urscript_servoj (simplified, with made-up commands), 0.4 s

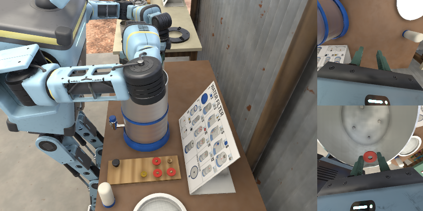R joints 112 17 -93 119 -74 91 54, 290 -42 363, -13 -13 -98, 73 -68 0, 39. L joints 75 50 -66 112 74 -99 43, 425 248 270, 0 1 -100, 25 97 1, 39. Torso joints 496. Base. Camera 355 -800 962, 3 72 -69, 100 -6 -1
right: servoj([1.9528, 0.3036, -1.6295, 2.0731, -1.2926, 1.5916, 0.9347])
right: rq_move(165)
left: servoj([1.3102, 0.8655, -1.1501, 1.9602, 1.2944, -1.7302, 0.7515])
left: rq_move(164)
set_torso([0.496])
set_base([0.000, 0.000, 0.0000])

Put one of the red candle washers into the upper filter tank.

right: servoj([1.8406, 0.2844, -1.7647, 2.0605, -1.4648, 1.4821, 0.9585])
right: rq_move(173)
left: servoj([1.3084, 0.8652, -1.1509, 1.9588, 1.2941, -1.7286, 0.7506])
